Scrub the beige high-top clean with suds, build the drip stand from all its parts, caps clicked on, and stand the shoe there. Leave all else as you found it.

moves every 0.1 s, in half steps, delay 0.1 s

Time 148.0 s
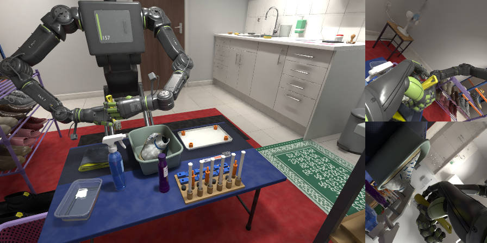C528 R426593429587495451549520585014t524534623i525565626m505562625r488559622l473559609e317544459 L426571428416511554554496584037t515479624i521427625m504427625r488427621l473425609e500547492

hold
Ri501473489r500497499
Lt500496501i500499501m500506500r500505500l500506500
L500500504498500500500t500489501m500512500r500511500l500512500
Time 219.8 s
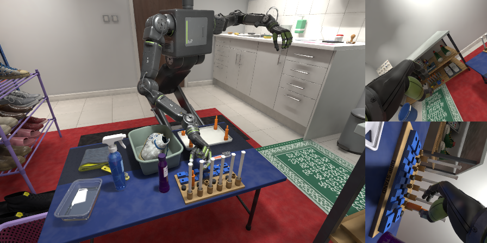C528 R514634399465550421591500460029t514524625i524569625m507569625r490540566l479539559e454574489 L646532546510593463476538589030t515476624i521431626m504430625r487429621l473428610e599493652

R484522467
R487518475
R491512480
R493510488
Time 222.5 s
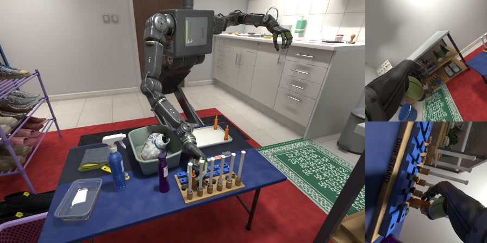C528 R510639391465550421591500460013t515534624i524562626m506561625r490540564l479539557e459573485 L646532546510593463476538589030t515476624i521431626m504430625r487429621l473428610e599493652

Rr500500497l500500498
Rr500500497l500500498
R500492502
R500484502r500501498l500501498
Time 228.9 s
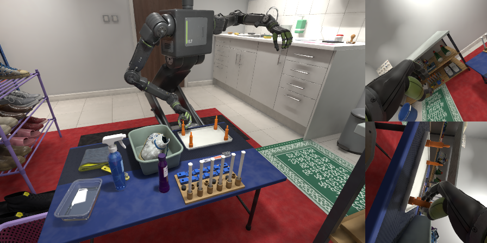C528 R501640500485553417598494479015t515532624i524562626m506561625r490542557l478541552e425569531 L646532546510593463476538589030t515476624i521431626m504430625r487429621l473428610e599494652

Rr500499504l500499504
Rt500496500
hold
R500494502r500500502l501500502
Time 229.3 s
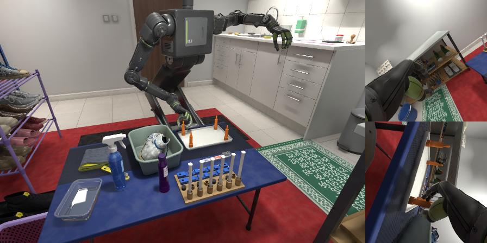C528 R501640500485553417598494479028t515525624i524569626m506568625r490541561l478540556e425569531 L646532546510593463476538589030t515476624i521431626m504430625r487429621l473428610e599494652

R502480506
R503464512r500500502l500500502
R503450516r500500502l500500502
R504446508502502498500r500500502
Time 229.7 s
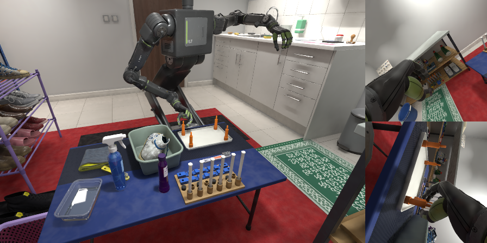C528 R501636501485553417598494479029t515525624i524569626m506568625r490541563l478540557e423567532 L646532546510593463476538589030t515476624i521431626m504430625r487429621l473428610e599494652

R509448488506508494500r500500502
R516454457509514490500l501499501
R522462423517520483500r500499501
R527472399523526479500e510514461
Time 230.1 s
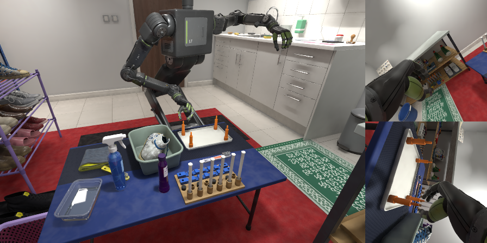C528 R503623496483560422595490471029t515525624i524569626m506568625r490541565l478539559e419565531 L646532546510593463476538589030t515476624i521431626m504430625r487429621l473428610e599494652

R529484388525530477500e522522455
R530492386525530477500e532526450
R530496386525530475500e537526446
R528498386525530475500e543524442
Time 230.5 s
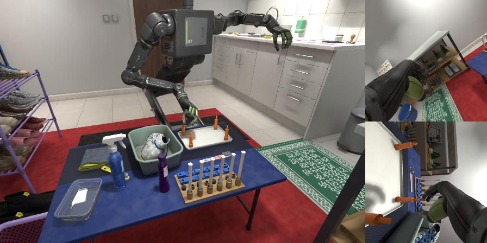C528 R509621474479574437586483451029t515525624i524569626m506568625r490540566l479539560e424569524 L646532546510593463476538589030t515476624i521431626m504430625r487429621l473428610e599494652

R528498386525530477500e547522438
R528498386525530477500e551520433
R526498387527530477500
R526498387527530475500
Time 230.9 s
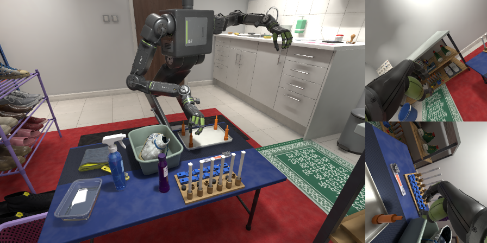C528 R515621450481588457569480430029t515525624i524569626m506568625r490540566l479539560e434574512 L646532546510593463476538589030t515476624i521431626m504430625r487429621l473428610e599493652

R526498387525530475500
R527510391523528477500
R525534399523526479500
R520560409521524481500
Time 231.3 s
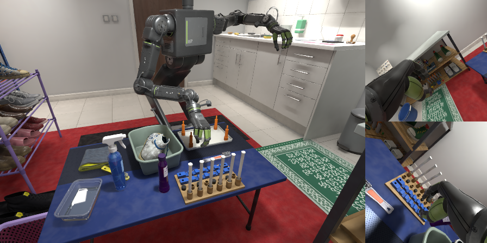C528 R521621425491597478548485414029t515525624i524569626m506568625r490540566l479539560e448576498 L646532546510593463476538589030t515476624i521431626m504430625r487429621l473428610e599494652

R518576417517522481500
R513568439513516485500
R507536474506508494500
hold
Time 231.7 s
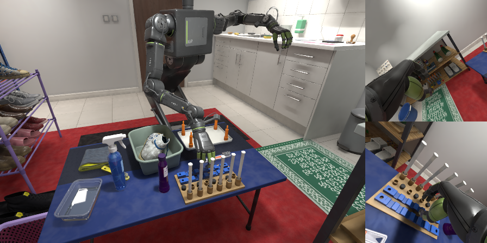C528 R526635408502600493532493406029t515525624i524569626m506568625r490540566l479539560e463574487 L646532546510593464476538589030t515476624i521431626m504430625r487429621l473428610e599494652

R498502504
hold
R500512502t500503500i500498500m500499500
R500532502t501508498i500495499m500497499r500500498l500500498
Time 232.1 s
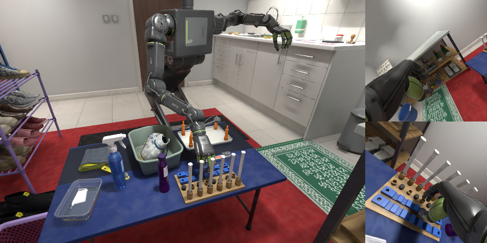C528 R526636407502600493531493405029t515525624i524569626m506568625r490540566l479539560e464574487 L646532546510593463476538589030t515476624i521431626m504430625r487429621l473428610e599494652

R500544502t500501500i500499500m500499500r500500501l501500500
R498542500r500500501l500500501
R500534500l500500501
R500526502
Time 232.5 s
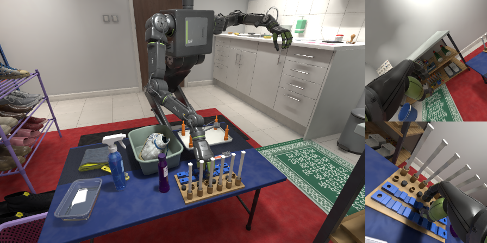C528 R526645406502600493531493405025t515527624i524567625m506567625r490540566l479539560e468574487 L646532546510593463476538589030t515476624i521431626m504430625r487429621l473428610e599494652

R500518502
R500514500
R500510500
Rm500502501
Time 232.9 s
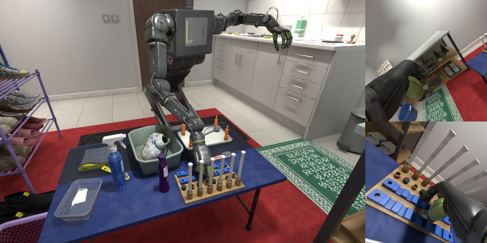C528 R526648406502600493531493405025t515526624i524567626m506566625r490540566l478539560e469574486 L646532546510593463476538589030t515476624i521431626m504430625r487429621l473428610e599494652

R498506504500500500500
Rm500504502
hold
Rt500505500i500495500m500497501
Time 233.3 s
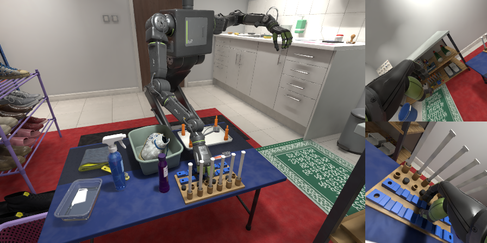C528 R526649406502600492531492405025t515526624i524567626m506565625r490540566l478539560e470574486 L646532546510593463476538589030t515476624i521431626m504430625r487429621l473428610e599494652

hold
Rt500505500i500494500m500496500
Rt500502499i500499499m500500499
Rt501507498i499498499m500498499r500500498l501501498
Rt501508498r500500497
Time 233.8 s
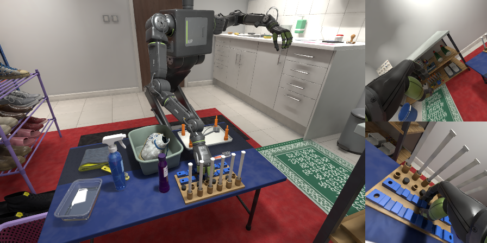C528 R526649406502600492531492405019t515529625i524563625m506563625r490540566l478539560e470574486 L646532546510593463476538589030t515476624i521431626m504430625r487429621l473428610e599494652

Ri500497499m500497499r500500497l501500497
Rr500500497l500500497
Rr500500497
Rr500500497l500500498
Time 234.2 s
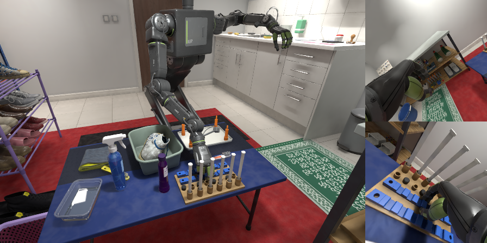C528 R526649406502600492531492405018t515530624i524563625m507563625r490540562l479540556e470574486 L646532546510593463476538589030t515476624i521431626m504430625r487429621l473428610e599494652

Rr500500497l501501498
R498500504
R498492504
R500482504t500507498r500501499l500501498
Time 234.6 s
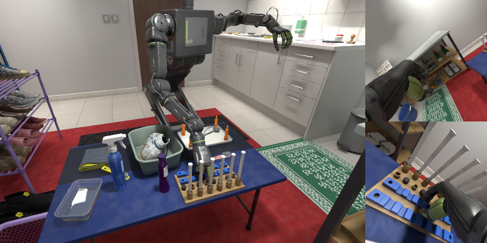C528 R526648406502600493531493405018t515530624i524563625m507563625r490540559l479540554e469574486 L646532546510593463476538589030t515476624i521431626m504430625r487429621l473428610e599494652

R500472502t500504499i499498500m500498500l500501499
R500464504r500502500e482496491
R500450508t500505499l500499501
R505434522t500506499i500496499m499496499
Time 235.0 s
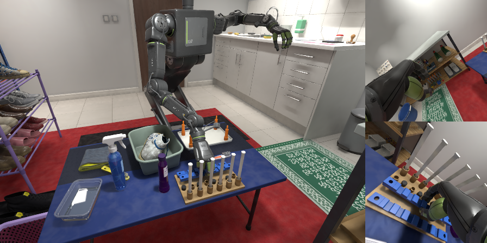C528 R526642407502600493531492405019t515529624i523564626m507563625r490542558l479541553e466574487 L646532546510593463476538589030t515476624i521431626m504430625r487429621l473428610e599494652

R508418540t500507499r500500499
R511406552t500508498m500496498l500501499
R509400556
R511416568
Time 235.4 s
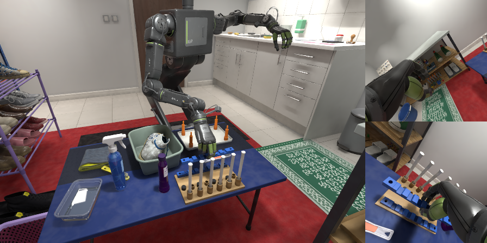C528 R528621417503600493531492405018t515530624i524563625m507563625r490542558l478541553e458576492 L646532546510593463476538589030t515476624i521431626m504430625r487429621l473428610e599494652

R517452591
R521482609
R522496617e495516558
R522502617
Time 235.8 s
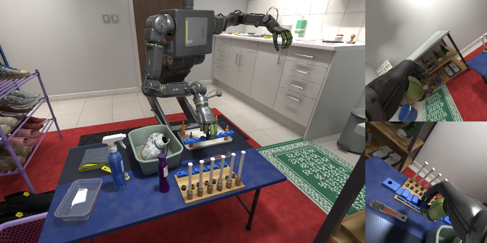C528 R531614435502600493531492405018t515530624i524563625m507563625r490542558l478541552e457578500 L646532546510593463476538589030t515476624i521431626m504430625r487429621l473428610e599494652

R522504617498500500500e497508554
R522506615e492504538
R519516607e489500525
R517524593e493500514
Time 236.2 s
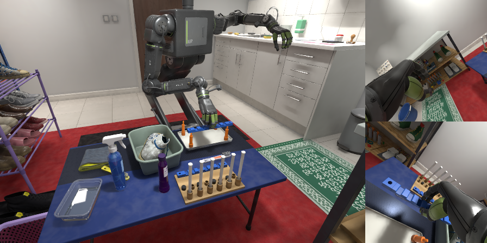C528 R536615463502600492531491405018t515530624i524563625m507563625r490542558l478541552e454581514 L646532546510593463476538589030t515476624i521431626m504430625r487429621l473428610e599494652

R514524575e497500512
R509526554e498500504
R505530528t501506498m499496499e498498490
R502528510t501505499i499497499m499497499e497498482
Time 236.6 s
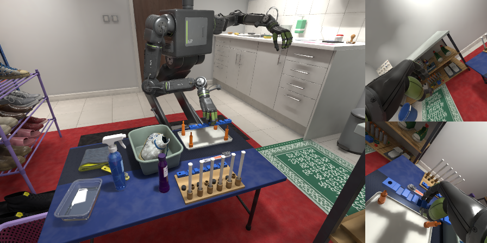C528 R538621474502600492531491405018t515530624i524563625m507563625r490542558l478541552e453580516 L646532546510593463476538589030t515476624i521431626m504430625r487429621l473428610e599493652

Rr500500501l501499501e499500486
R500504502
Ri500498500
hold
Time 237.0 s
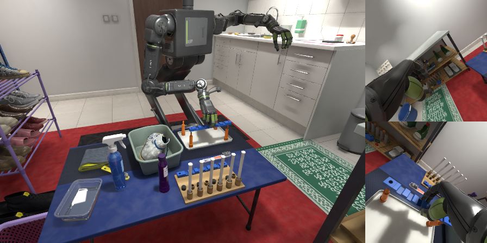C528 R538622475502600492531492405019t515529625i523563625m506563625r490542559l479540553e453580514 L646532546510593463476538589030t515476624i521431626m504430625r487429621l473428610e599494652

R500502502
R498506504502498502500
R496510506502498504500
R496512504502498504500
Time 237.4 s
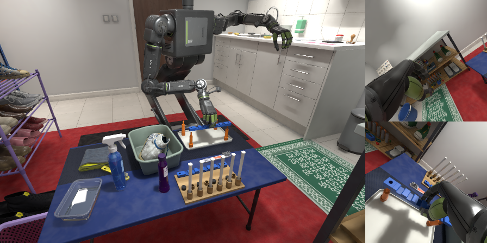C528 R538623475502600493532493406019t515529625i524563626m506563625r490542559l479540553e453580514 L646532546510593463476538589030t515476624i521431626m504430625r487429621l473428610e599494652

R500512504
R500512500
R500512502
R500512502
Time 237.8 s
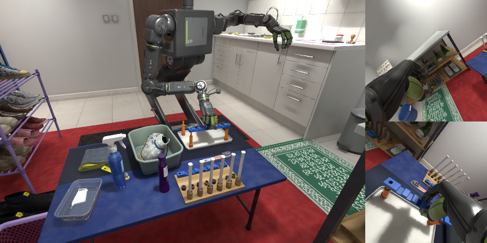C528 R538626475500600494533494406019t515529625i524563626m506563625r490542559l479540553e453580514 L646532546510593463476538589030t515476624i521431626m504430625r487429621l473428610e599494652

R500512502
R500512502
R500512502
R500512502
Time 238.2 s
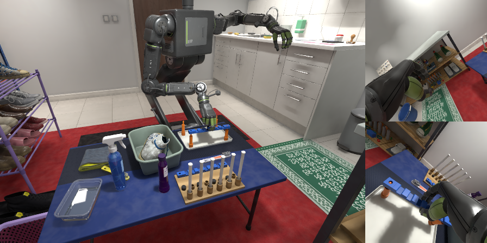C528 R538628475500600494533494406019t515529625i524563626m506563625r490542559l479540553e453580515 L646532546510593463476538589030t515476624i521431626m504430625r487429621l473428610e599494652

R500512502
R500512502
R500512502t499506499m500498500r500500501l500500501
R500512502
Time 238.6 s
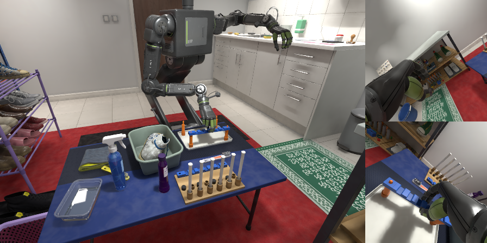C528 R538631475500600494533494406019t515529625i524563626m506563625r490542559l479540553e453580515 L646532546510593463476538589030t515476624i521431626m504430625r487429621l473428610e599494652

R500508502
R500504502
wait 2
Rt500503499i500498499m500498499
Rt500501500i500499500m500499500
Rt500498500i500502500m500502500
Rt500496500i500504500m500504500
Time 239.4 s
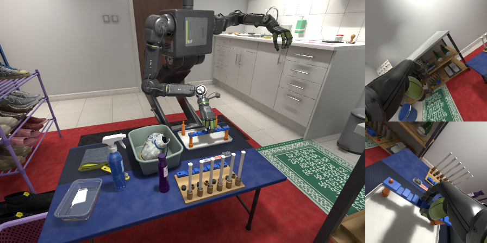C528 R538632475500600494533494406019t515529625i524563626m506563625r490542560l479540554e453580515 L646532546510593463476538589030t515476624i521431626m504430625r487429621l473428610e599494652

Rt500493500i500509500m500508500r500500501l500500501
Rt500495500i500506500m500506500r500499503l500500502
Rt500498500m500503500r500499504
Rr500498503l500500502
